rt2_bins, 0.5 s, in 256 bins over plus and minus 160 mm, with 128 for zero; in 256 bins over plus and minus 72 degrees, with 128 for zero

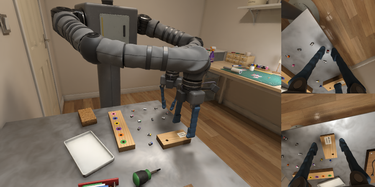R 639 -17 64, 0 0 -100, 95 -31 0, 80. L 465 90 39, 0 0 -100, 87 50 0, 22. Camera 913 -455 413, -71 57 -41, 61 79 4

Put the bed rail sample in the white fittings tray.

0 127 128 114 128 128 128 91 129 129 119 128 128 120 210
